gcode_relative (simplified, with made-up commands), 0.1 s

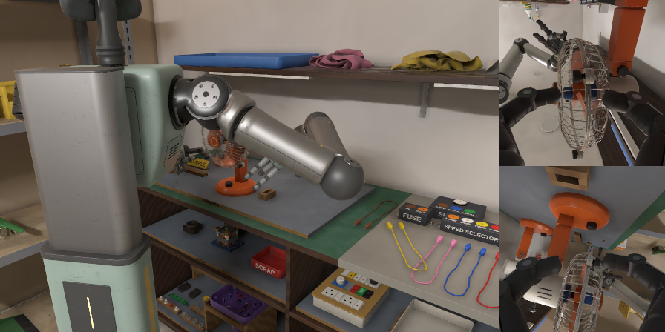R 455 -311 938, 55 56 -62, -83 47 -30, 40, tips 0 -29 129, 23 103 129, 0 28 130, -23 103 129. L 594 -23 929, -33 -94 1, 94 -33 4, 40, tips 0 30 129, 23 -103 129, 0 -28 130, -23 -101 131. Base. Camera -810 -498 1369, 93 18 -31, 19 -98 -2

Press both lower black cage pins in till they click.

T1 G91 G1 X1.9 Y8.2 Z-0.5 A4.6 B-1.5 C-0.9 S40.1
T2 G91 G1 X0.0 Y0.5 Z0.1 A0.0 B0.0 C0.0 S40.3
